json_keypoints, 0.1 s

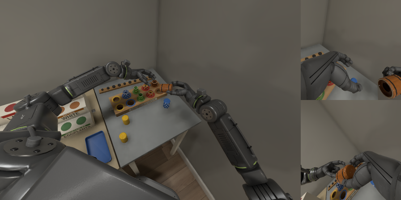R 512 89 237, -7 97 -21, 100 5 -8, 35, tips 13 15 104, 20 62 105, 5 62 105, -9 36 47, -18 35 43. L 557 199 209, -5 -89 -45, -98 -4 18, 59, tips 13 -3 105, 20 -75 106, 5 -75 105, -8 -34 55, -18 -33 50. Base. Head 22 51. Camera 125 30 619, 59 24 -77, 37 -93 0
{"right": {"points": [520.7, -28.3, 262.3, 484.8, 87.1, 239.0, 539.5, 90.1, 234.4], "thumb": [12.6, 14.8, 104.2], "index": [19.9, 62.2, 105.3], "middle": [5.2, 62.4, 105.1], "ring": [-8.9, 35.8, 46.9], "little": [-18.4, 35.3, 42.9]}, "left": {"points": [563.1, 306.0, 263.5, 518.0, 197.9, 216.1, 596.0, 200.7, 201.8], "thumb": [12.7, -3.0, 104.6], "index": [20.0, -75.1, 105.6], "middle": [5.1, -74.8, 105.5], "ring": [-8.4, -33.8, 55.4], "little": [-18.4, -32.9, 49.9]}, "base": [0.0, 0.0, 0.000], "head": [0.383, 0.884]}

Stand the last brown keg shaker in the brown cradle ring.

{"right": {"points": [524.7, -25.7, 256.0, 505.6, 94.5, 256.8, 545.2, 94.1, 250.5], "thumb": [13.9, 34.5, 99.4], "index": [18.7, 52.6, 103.5], "middle": [5.1, 52.6, 102.2], "ring": [-9.1, 36.0, 46.6], "little": [-17.9, 34.6, 43.1]}, "left": {"points": [539.2, 306.7, 261.5, 495.9, 188.3, 252.3, 573.0, 188.0, 234.4], "thumb": [12.7, -3.1, 104.6], "index": [20.0, -75.6, 105.5], "middle": [5.0, -75.0, 105.5], "ring": [-8.4, -33.8, 54.9], "little": [-17.8, -32.9, 49.4]}, "base": [-0.2, -0.1, 0.000], "head": [0.381, 0.884]}
